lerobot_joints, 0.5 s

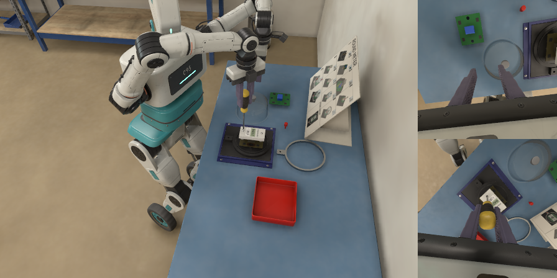R joints 147 0 -124 83 -27 78 84, 395 26 242, 0 1 -100, 45 89 1, 29. L joints 127 67 -99 127 -63 101 -94, 320 271 178, 0 0 -100, 41 -91 0, 50. Torso joints 324. Base. Camera 852 -764 1057, -42 52 -75, 81 59 -5
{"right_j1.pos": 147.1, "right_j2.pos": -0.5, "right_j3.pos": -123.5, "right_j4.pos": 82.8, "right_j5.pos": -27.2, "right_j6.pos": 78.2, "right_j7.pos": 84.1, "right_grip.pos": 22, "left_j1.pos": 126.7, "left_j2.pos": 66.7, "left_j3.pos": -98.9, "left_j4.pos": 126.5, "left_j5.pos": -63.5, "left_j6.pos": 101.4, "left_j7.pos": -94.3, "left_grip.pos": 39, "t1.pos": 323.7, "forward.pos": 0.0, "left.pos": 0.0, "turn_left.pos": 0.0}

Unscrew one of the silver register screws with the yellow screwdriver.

{"right_j1.pos": 144.7, "right_j2.pos": 0.9, "right_j3.pos": -120.9, "right_j4.pos": 84.0, "right_j5.pos": -30.9, "right_j6.pos": 78.3, "right_j7.pos": 103.3, "right_grip.pos": 0, "left_j1.pos": 126.6, "left_j2.pos": 66.7, "left_j3.pos": -99.0, "left_j4.pos": 126.4, "left_j5.pos": -63.5, "left_j6.pos": 101.4, "left_j7.pos": -94.3, "left_grip.pos": 39, "t1.pos": 323.7, "forward.pos": 0.0, "left.pos": 0.0, "turn_left.pos": 0.0}
